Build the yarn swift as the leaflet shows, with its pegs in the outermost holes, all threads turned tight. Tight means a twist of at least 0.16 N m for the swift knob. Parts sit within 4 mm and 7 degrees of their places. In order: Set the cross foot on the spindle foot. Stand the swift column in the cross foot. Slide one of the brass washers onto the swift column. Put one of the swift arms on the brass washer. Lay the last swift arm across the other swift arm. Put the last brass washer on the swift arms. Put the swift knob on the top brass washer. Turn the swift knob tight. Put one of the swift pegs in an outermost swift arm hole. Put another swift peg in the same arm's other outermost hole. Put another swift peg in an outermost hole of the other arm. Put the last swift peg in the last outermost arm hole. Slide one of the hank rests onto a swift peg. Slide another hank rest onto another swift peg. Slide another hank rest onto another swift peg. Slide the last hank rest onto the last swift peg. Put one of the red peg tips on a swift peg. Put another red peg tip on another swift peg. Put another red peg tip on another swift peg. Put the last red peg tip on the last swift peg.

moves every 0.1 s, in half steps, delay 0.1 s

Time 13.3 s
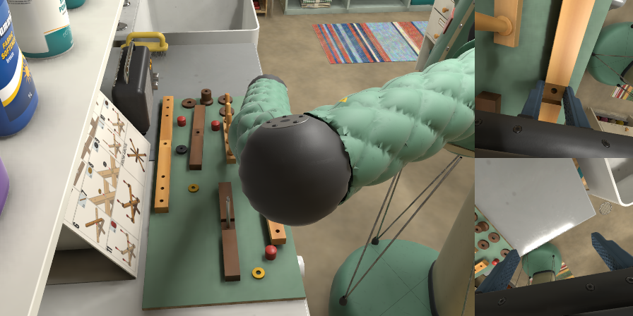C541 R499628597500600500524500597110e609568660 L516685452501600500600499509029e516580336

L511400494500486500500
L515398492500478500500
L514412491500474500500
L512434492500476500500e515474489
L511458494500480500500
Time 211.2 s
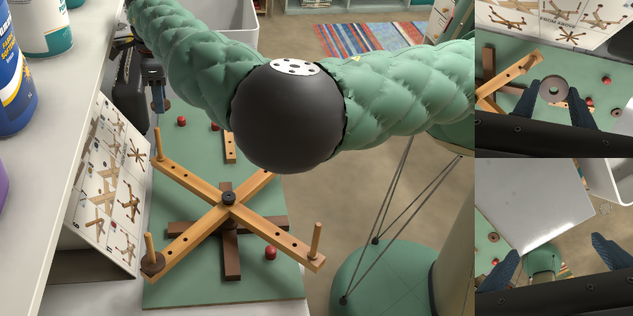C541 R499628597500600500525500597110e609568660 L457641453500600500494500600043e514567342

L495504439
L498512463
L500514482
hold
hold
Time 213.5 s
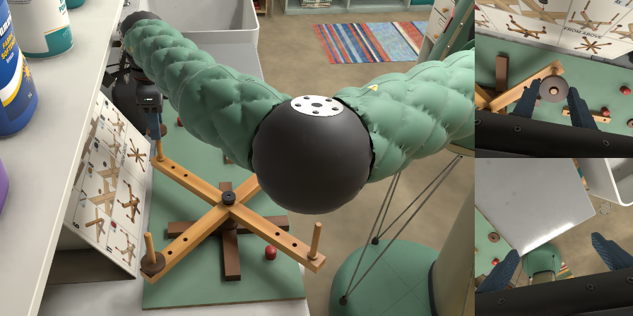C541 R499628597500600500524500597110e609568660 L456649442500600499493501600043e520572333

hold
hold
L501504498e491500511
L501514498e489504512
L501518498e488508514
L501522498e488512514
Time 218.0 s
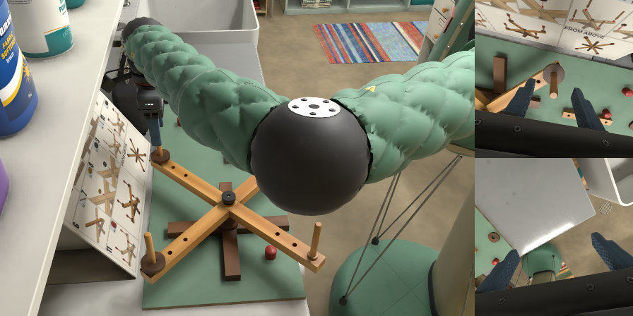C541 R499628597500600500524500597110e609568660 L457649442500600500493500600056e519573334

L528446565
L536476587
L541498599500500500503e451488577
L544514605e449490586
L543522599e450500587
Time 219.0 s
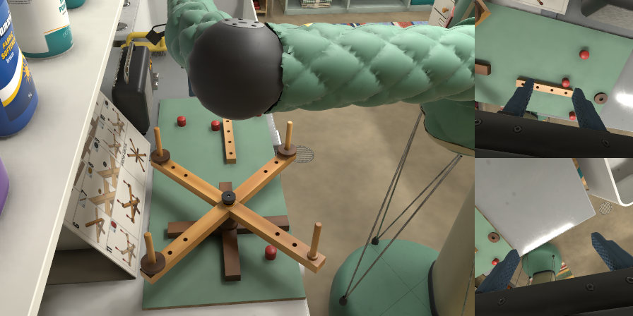C541 R499628597500600500524500597110e609568660 L474650488500600499493501600059e502566365

L539542592e464530599
L539544590e468532597
L540548591e471532603
L538550587e477534597
L540556588e479542603
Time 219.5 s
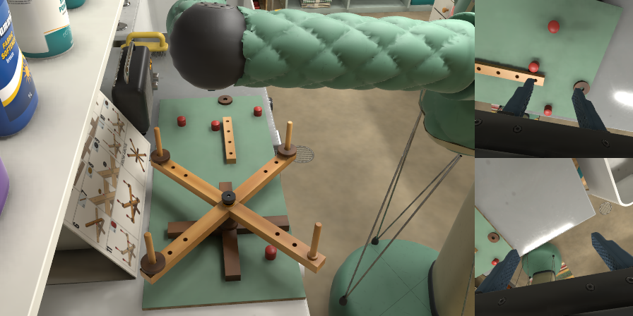C541 R499628597500600500524500597110e609568660 L484662513500600499493501600059e493571389

L535556578e484544595
L530556569e488542583
L525556551e492546567
L516548533e495540549
L508534515
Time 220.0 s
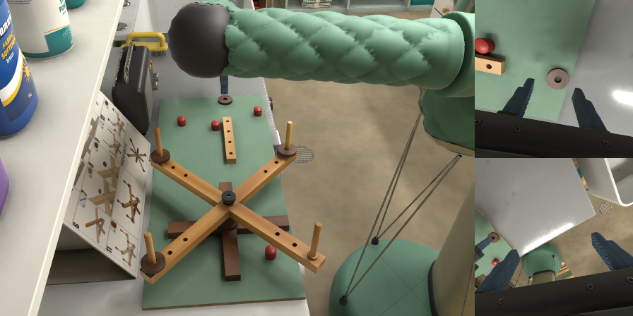C541 R499628598500600500524500597110e609568660 L491678531500600499493501600059e489580411

L505520504
L501508498
hold
hold
hold
hold
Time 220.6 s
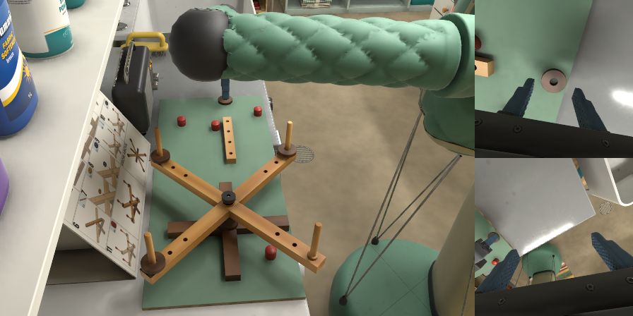C541 R499628597500600500524500597110e609568660 L492682533500600499493501600059e489583414

hold
L501496496
hold
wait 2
L503506497
L503514497
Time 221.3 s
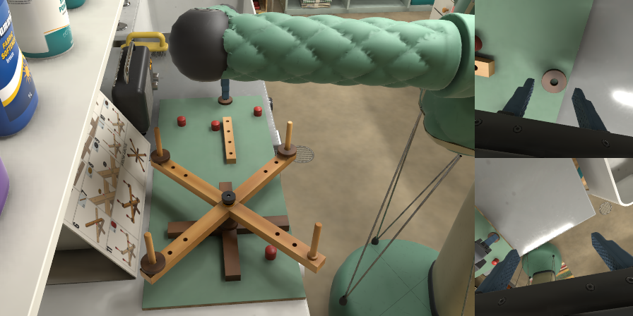C541 R499628597500600500524500597110e609568660 L491682533500600500493500600059e489583414

L501526498
L501528498
L503524497
L501514496
L500506497
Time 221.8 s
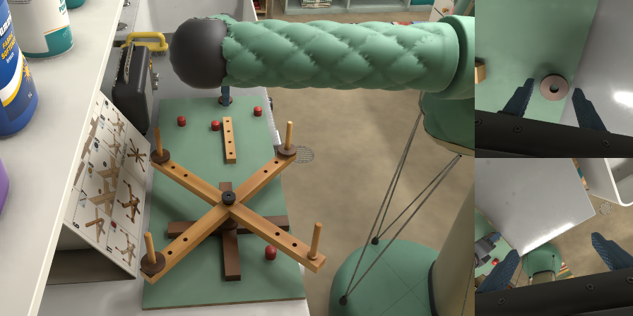C541 R499628597500600500524500597110e609568660 L492689533500600500493500600059e489587414

hold
hold
L503496497501500498479
hold
hold
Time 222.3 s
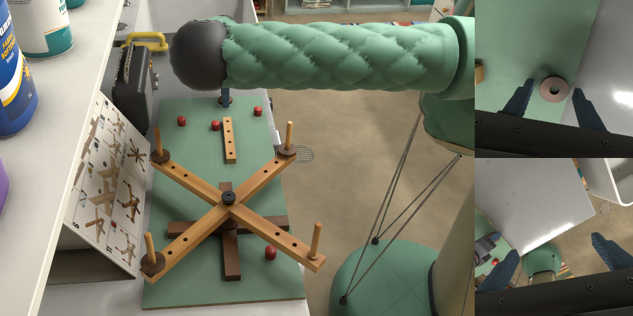C541 R499628597500600500524500597110e609568660 L492689532500600500493500600059e489588414

hold
hold
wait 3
L501486498e501494511
Re486504495 L501470498e498488509
L502444494e501476498
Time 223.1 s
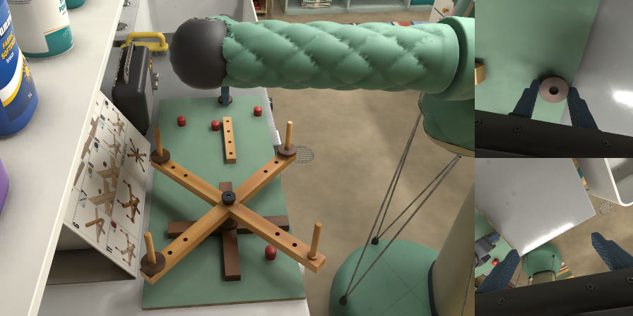C541 R499628597500600500524500597110e609568660 L492689532500600500493500600043e489587414

L505424486
L511416460
L517414435
L523428413e510462421
L526440403
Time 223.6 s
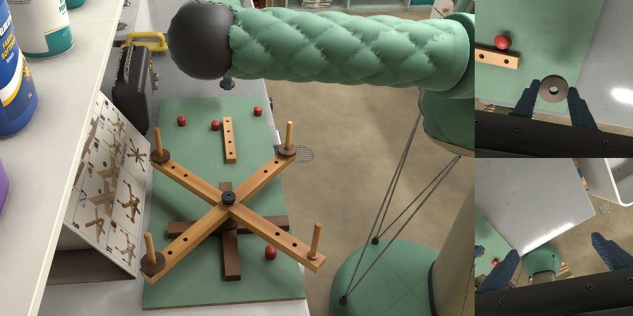C541 R499628597500600500524500597110e609568660 L494669523500600500493500600043e490576404

L527448399
L527456396
L527460393e528482405
L528462392
L530466390
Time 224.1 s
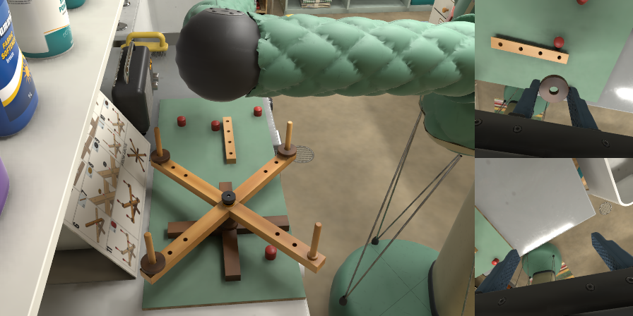C541 R499628597500600500525500597110e609568660 L500658500500600500493500600043e497568378

L528470392
L528472389e549496399
L528474392e553496403
L530474390e560506398
L530476390e567512394
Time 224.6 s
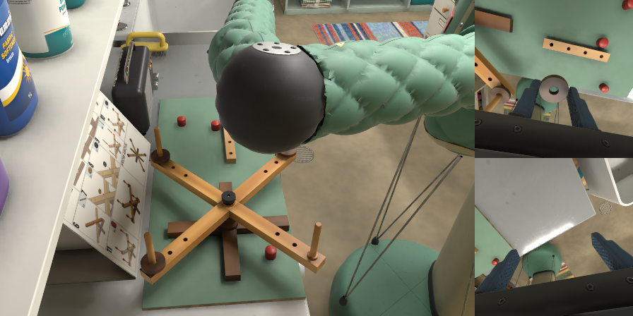C541 R499628597500600500524500597110e609568660 L508650469500600501494499600043e510566349

L529476388e575512396
L530478390
L528478389
L528478389
L528478389
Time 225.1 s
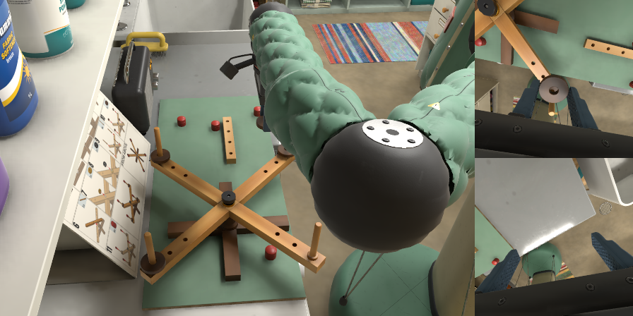C541 R499628597500600500524500597110e609568660 L516644441500600501493499600043e532570320

L530478390
L530480390
L530480390
L530482390
L528484392
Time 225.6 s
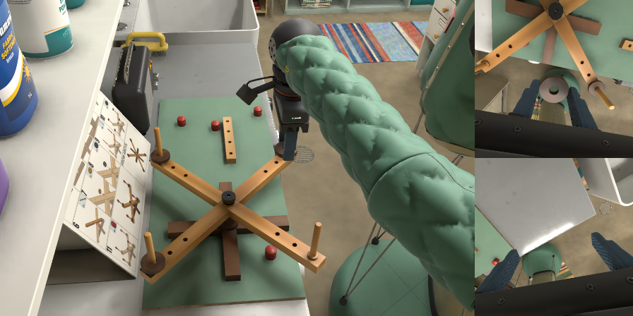C541 R499628597500600500524500597110e609568660 L524639413500600501494499600043e565583296

L527488391
L528490392e628568463
L527496396e620568472
L526502400e615566481
L526514416
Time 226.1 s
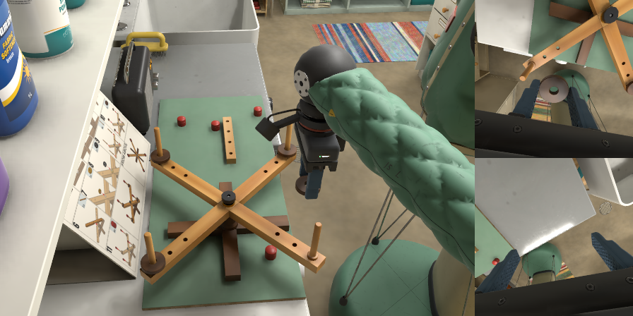C541 R499628597500600500524500597110e608568660 L531638385500600501493499600043e600600284

L518518444
L509520468
L503516487
L501508496
hold
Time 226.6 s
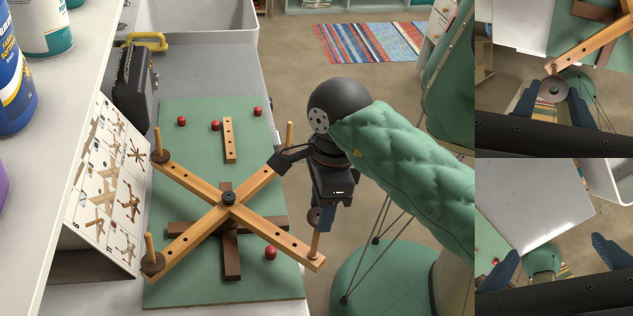C541 R499628597500600500525500597110e608568660 L534642374501600500494500600043e618609283

hold
L504496501
hold
hold
L502498504
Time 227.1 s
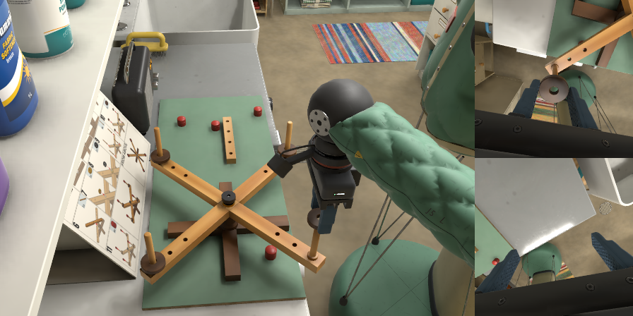C541 R499628597500600500524500597110e608568660 L534643374500600500493500600043e619609283

L503498505
L503496505
L505496504
hold
hold
L503504500499500502500
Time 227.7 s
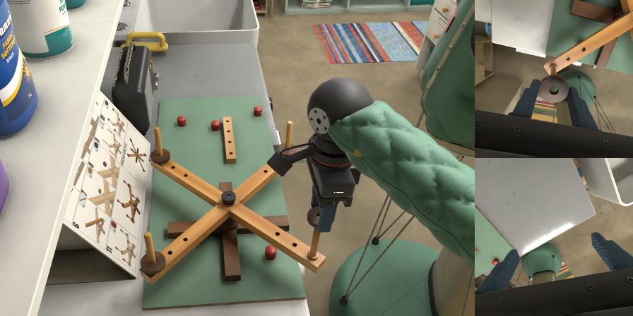C541 R499628597500600500524500597110e608568660 L534643375500600500493500600043e618609283

L503510500
L503514500
L502514501e489502501
L502514501
L502512501
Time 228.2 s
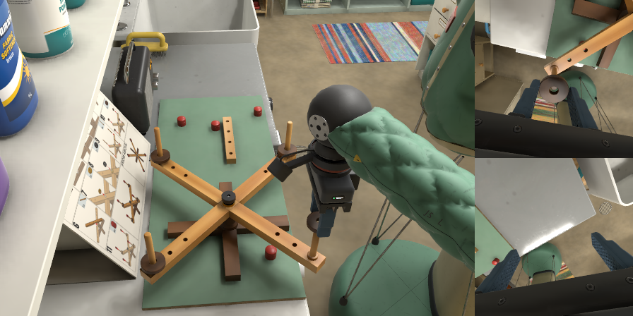C541 R499628597500600500524500597110e608568660 L534646374500600500493500600043e619609283

L503510503
L503510503
hold
hold
hold
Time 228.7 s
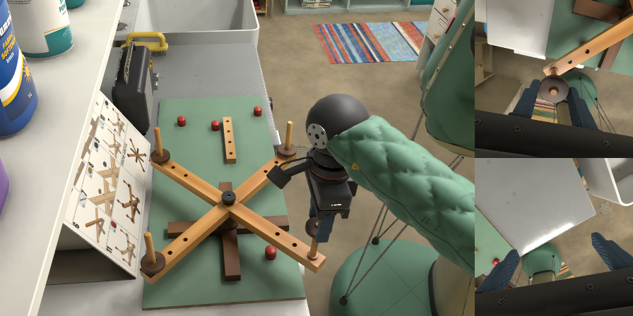C541 R499628597500600500524500597110e608568660 L534649374500600500493500600043e619609283

L503504500
L503514500
L502520501
L503520503
L503520503
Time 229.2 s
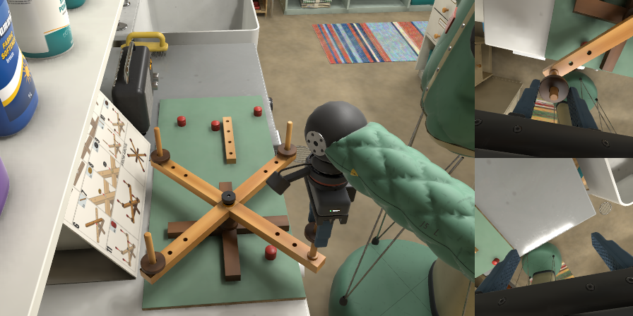C541 R499628597500600500524500597110e608568660 L534653374500600500493500600043e620609283

L504520501
L503518500
L503514500e492502501
L502512501
L502510501
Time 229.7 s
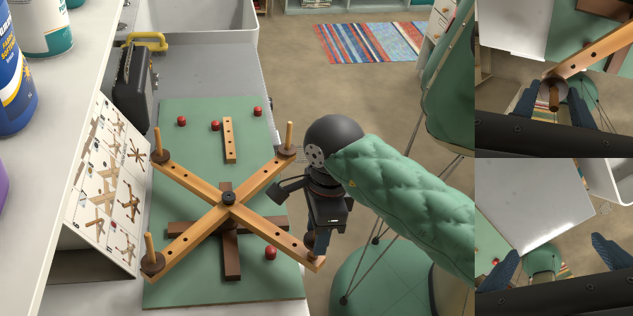C541 R499628597500600500524500597110e608568660 L534658374500600500493500600043e621609283

L502510501
L502510501
L503508503
L504506501
L503504500
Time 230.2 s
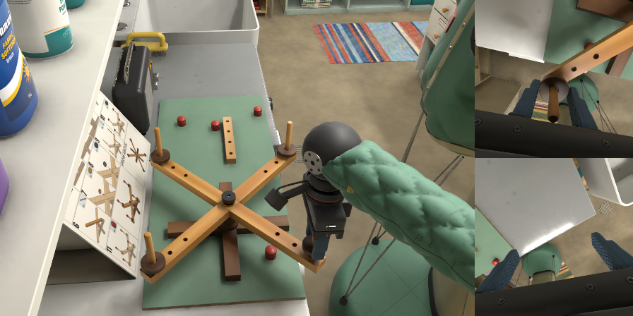C541 R499628597500600500524500597110e608568660 L534661375500600500493500600043e620609283

L502504501
L502504501
L502504501
L503504500
L504504501
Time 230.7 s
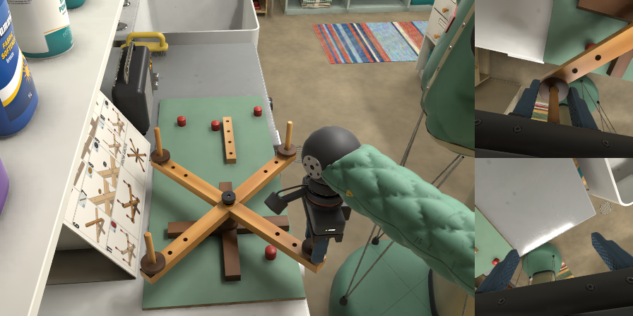C541 R499628597500600500524500597110e608568660 L534663374500600500493500600043e621608283

L504506501
L503506503
L502504501
L502504501
hold
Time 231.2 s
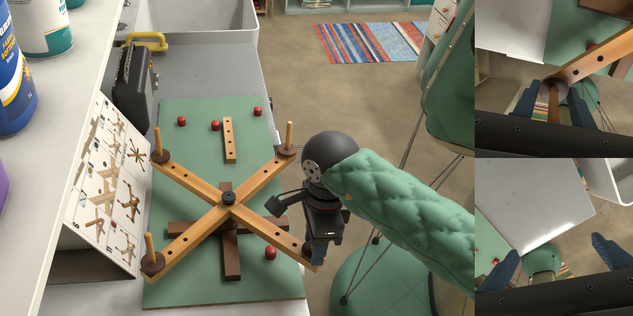C541 R499628597500600500524500597110e608568660 L534665374500600500493500600043e620608283

L504500501
hold
L502498501
hold
hold
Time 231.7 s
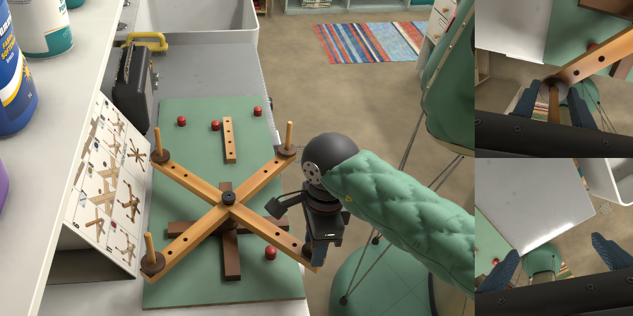C541 R499628597500600500524500597110e608568660 L534666374500600500493500600043e621608283

L504496501500500500513
hold
hold
L502498501
hold
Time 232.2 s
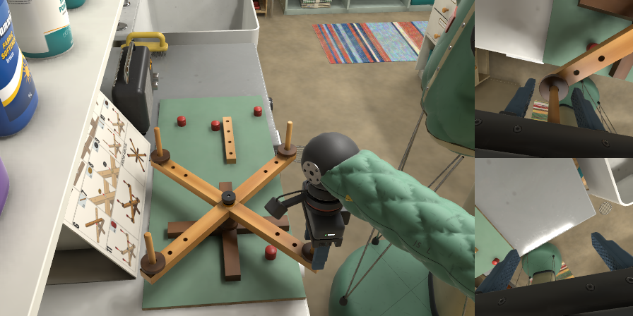C541 R499628597500600500524500597110e608568660 L534666374500600500493500600056e621608283

hold
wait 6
L503484500e493506499
L503468500
L502442501
L503422503
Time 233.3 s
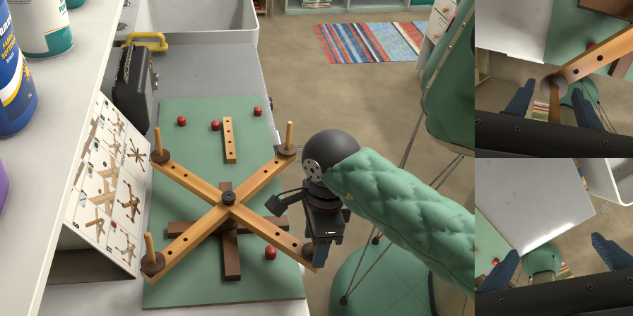C541 R499628597500600500524500597110e608568660 L534663374500600500493500600056e621609283

L503410503e476498500
L502414504e470502501
L495428512e457492500
L489448525e442470500
L475470553500500500500e404450506
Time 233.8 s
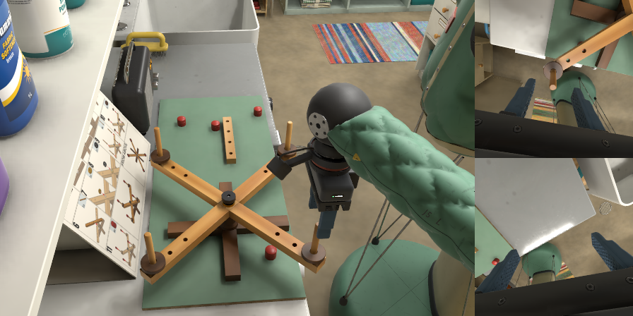C541 R499628597500600500525500597110e608568660 L533644375500600500493500600056e617609283

L460488579
L450506597
L450514600
L451520601
L451524598502500501482e355430559
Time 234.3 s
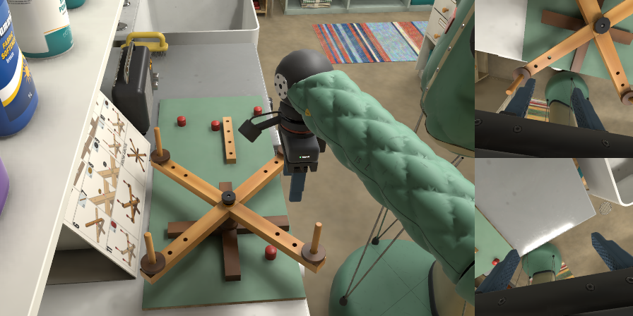C541 R498628597500600500524500597110e608568660 L522642395500600499493501600056e587594287

L449526601
L448526598
L451530598
L450532600
L450532600e379466596
